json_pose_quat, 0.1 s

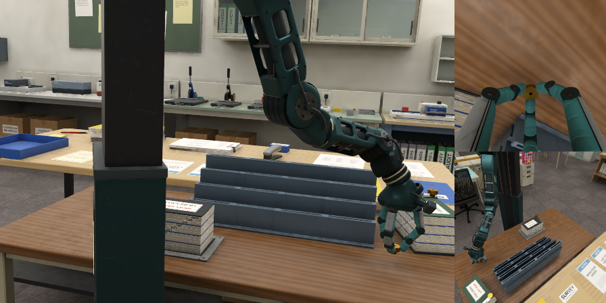R 501 63 56, 0 0 -100, -90 45 0, 22, tips 0 -18 152, 17 10 152, -17 10 152. Base. Camera -178 -811 461, 28 94 -19, 96 -28 4
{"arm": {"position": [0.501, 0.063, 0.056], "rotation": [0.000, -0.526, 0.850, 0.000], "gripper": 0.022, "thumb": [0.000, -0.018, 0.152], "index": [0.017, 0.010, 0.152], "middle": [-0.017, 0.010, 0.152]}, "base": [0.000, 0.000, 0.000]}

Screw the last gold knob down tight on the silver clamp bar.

{"arm": {"position": [0.489, 0.093, 0.092], "rotation": [0.000, -0.529, 0.849, 0.000], "gripper": 0.007, "thumb": [0.000, -0.010, 0.149], "index": [0.008, 0.005, 0.148], "middle": [-0.007, 0.004, 0.148]}}
